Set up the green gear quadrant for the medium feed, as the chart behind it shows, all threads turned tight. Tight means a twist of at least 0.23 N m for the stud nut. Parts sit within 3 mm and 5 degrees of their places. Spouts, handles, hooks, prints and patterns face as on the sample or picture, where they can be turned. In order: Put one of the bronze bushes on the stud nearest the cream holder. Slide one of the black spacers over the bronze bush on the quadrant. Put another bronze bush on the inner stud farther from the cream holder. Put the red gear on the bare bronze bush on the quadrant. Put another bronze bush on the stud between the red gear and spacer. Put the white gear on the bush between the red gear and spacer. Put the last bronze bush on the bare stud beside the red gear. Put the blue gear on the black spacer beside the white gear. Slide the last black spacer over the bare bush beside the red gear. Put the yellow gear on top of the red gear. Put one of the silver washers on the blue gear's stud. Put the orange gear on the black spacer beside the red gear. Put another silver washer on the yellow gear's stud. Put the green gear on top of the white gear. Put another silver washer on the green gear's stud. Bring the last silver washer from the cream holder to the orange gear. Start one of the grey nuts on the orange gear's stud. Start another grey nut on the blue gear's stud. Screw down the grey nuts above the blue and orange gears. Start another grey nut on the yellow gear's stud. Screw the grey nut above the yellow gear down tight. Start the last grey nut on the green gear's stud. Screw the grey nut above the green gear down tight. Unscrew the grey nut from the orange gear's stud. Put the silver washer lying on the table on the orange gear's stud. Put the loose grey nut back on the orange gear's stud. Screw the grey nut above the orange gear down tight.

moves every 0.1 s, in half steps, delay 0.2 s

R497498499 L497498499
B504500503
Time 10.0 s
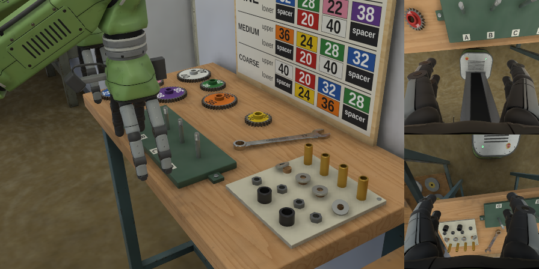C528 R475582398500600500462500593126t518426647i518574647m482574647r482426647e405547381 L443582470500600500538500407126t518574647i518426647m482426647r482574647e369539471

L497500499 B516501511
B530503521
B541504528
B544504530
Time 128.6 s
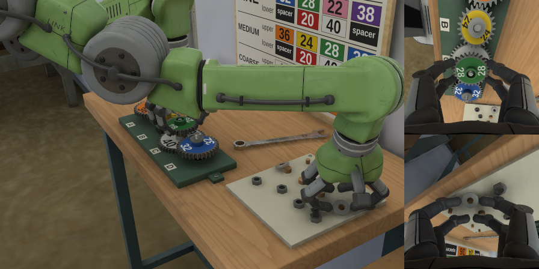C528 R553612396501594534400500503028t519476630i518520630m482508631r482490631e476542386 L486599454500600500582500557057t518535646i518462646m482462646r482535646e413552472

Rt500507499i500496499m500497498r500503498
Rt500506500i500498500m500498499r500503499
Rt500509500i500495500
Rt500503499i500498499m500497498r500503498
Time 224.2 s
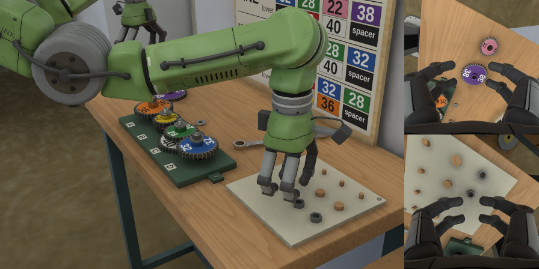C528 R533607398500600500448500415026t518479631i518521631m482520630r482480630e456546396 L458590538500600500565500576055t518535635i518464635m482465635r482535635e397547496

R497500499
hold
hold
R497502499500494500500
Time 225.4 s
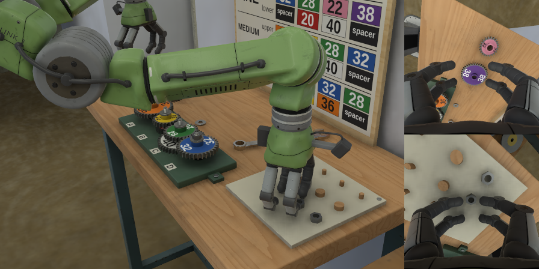C528 R533614398500600500455500411026t518479631i518521631m482520630r482480630e456547396 L458590538500600500565500576055t518535635i518464635m482465635r482535635e397547496

R498500501
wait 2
Rt500505500i500495500m500495500r500505500
R498500501
Ri500495500
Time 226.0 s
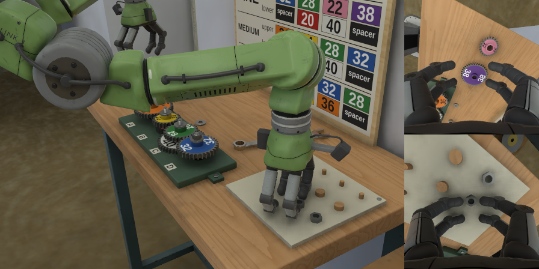C528 R533614398500600500455500411025t518480631i518521631m482520630r482480630e456547396 L458590538500600500565500576055t518535635i518464635m482465635r482535635e397547496

Rt500503500i500495500m500495500r500505500
R497500499i500495500m500495500r500505500
Rt500498500i500499500
Ri500501500m500495500r500505500
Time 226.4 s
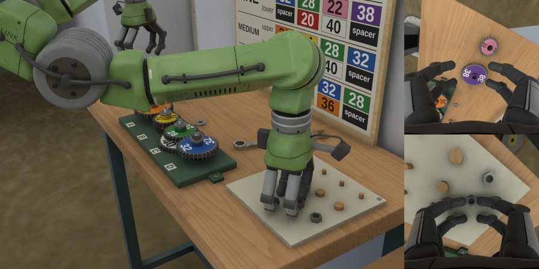C528 R533614398500600500455500411015t518485631i518515631m482515630r482485630e456547396 L458590538500600500565500576055t518535635i518464635m482465635r482535635e397547496

Rm500495500r500505500
Rm500495500r500505500
Rm500495500r500505500
Rt500502500i500499500m500499500r500501500
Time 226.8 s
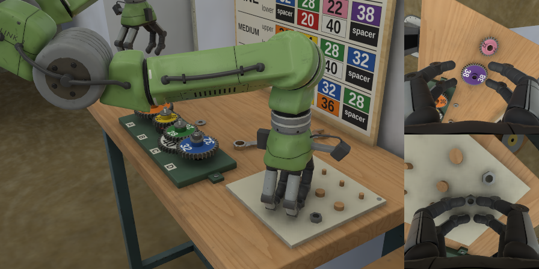C528 R533615398500600500455500411016t518483630i518515630m482509630r482491630e456547396 L458590538500600500565500576055t518535635i518464635m482465635r482535635e397547496

Rt500505499i500495498m500497498r500503498
Rt500506498i500494497m500496497r500504497
Ri500494497m500495497r500505497
R498498501500498500500i500494498
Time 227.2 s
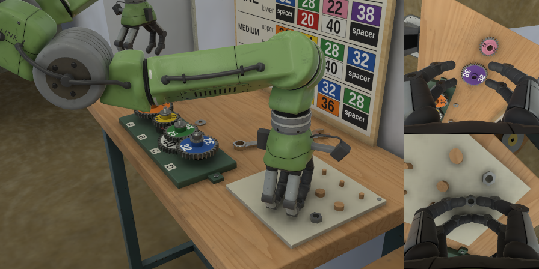C528 R533615398500600500455500411013t518485630i518514630m482506630r482493630e456547396 L458590538500600500565500576055t518535635i518464635m482465635r482535635e397547496

R493494504500496500500
R488486512500490500500
R472468531500476500500
R452448552500458500500
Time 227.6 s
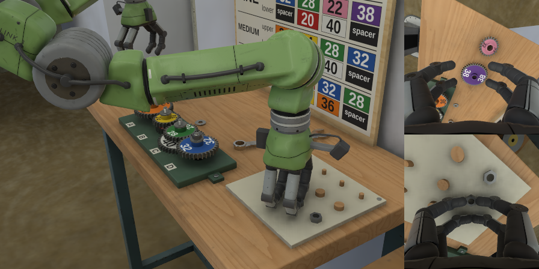C528 R532614399500600500458500409013t518485630i518514630m482506629r482494629e455547396 L458590538500600500565500576055t518535635i518464635m482465635r482535635e397547496

R431434576500440500500
R417428591500428500500
R411436600500420500500
R410452603501418502500
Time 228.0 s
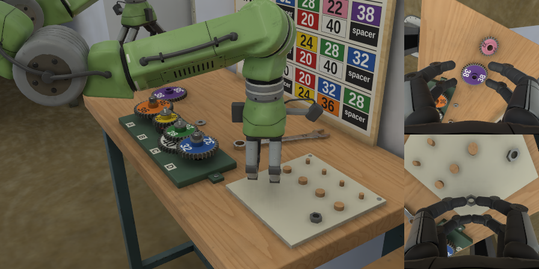C528 R520602413501600500495500400013t518485630i518514630m482506629r482494629e444546399 L458590538500600500565500576055t518535635i518464635m482465635r482535635e397547496

R411472605501416502500
R410488603501416502500
R410498603501416502500
R408502604499418503500
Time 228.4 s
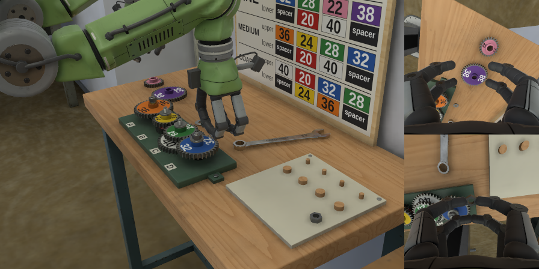C528 R503595435501600500551499414013t518485630i518514630m482506629r482494629e434543400 L458590538500600500565500576055t518535635i518464635m482465635r482535635e397547496

R410502603501418502500
R413504596501420502500
R425506582502432503500
R441506565502448503500
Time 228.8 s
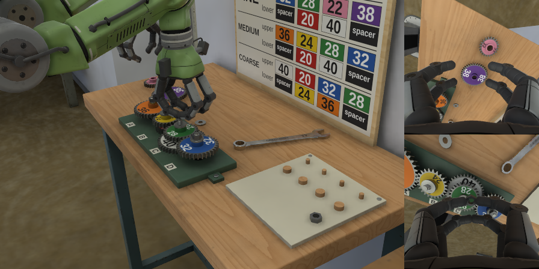C528 R485595455501600499589499455013t518485630i518514630m482506629r482494629e430542402 L458590538500600500565500576055t518535635i518464635m482465635r482535635e397547496

R464506540503468501500
R482504520503484501500
R492502507501494502500
R497502499501498502500
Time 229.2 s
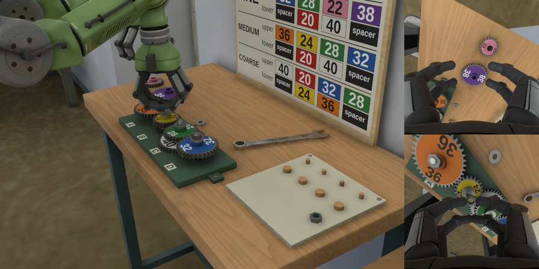C528 R477597465501600500598499480013t518485630i518514630m482506629r482494629e430542404 L458590538500600500565500576055t518535635i518464635m482465635r482535635e397547496

R499502498
R499502498
R499502498
hold
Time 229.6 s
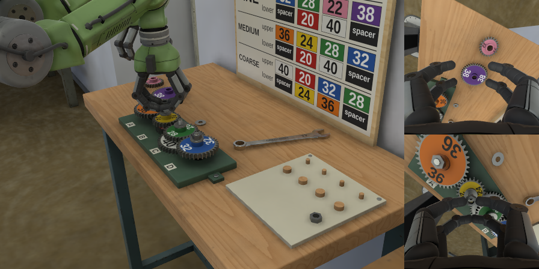C528 R477597466500600500598500481013t518485630i518514630m482506629r482494629e430542405 L458590538500600500565500576055t518535635i518464635m482465635r482535635e397547496

hold
R499500498
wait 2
R497500499
R497502499
hold
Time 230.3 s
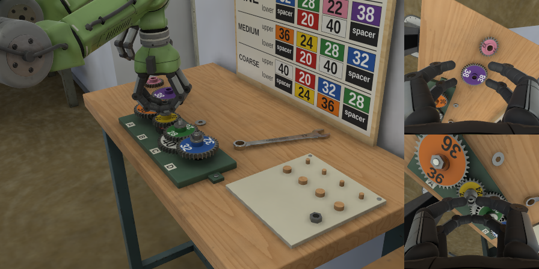C528 R477598466500600500598500481013t518485630i518514630m482506629r482494629e430543404 L458590538500600500565500576055t518535635i518464635m482465635r482535635e397547496

R499504498
R499506498
R499508498
R500506500
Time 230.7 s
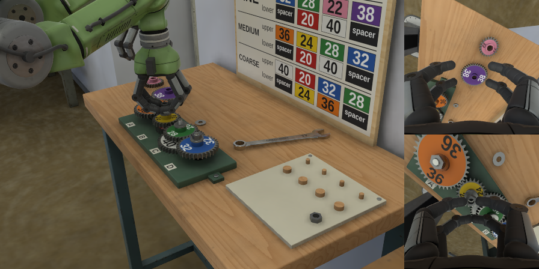C528 R477599466500600500598500481013t518485630i518514630m482506629r482494629e430543404 L458590538500600500565500576055t518535635i518464635m482465635r482535635e397547496

R499506498
R497504499500504500500
R497502499500510500500
R496500500500526500500
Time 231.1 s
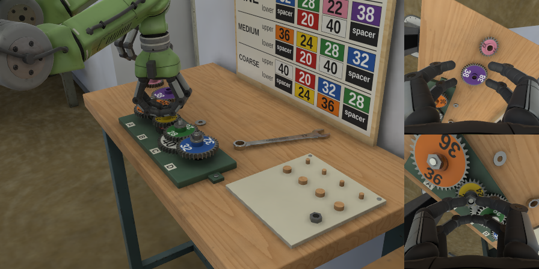C528 R477600466500600500598500480013t518485630i518514630m482506629r482494629e430543404 L458590538500600500565500576055t518535635i518464635m482465635r482535635e397547496

R491500501500548500500
R487500505499580498500
R485500509500606500500
R487500513500618500500
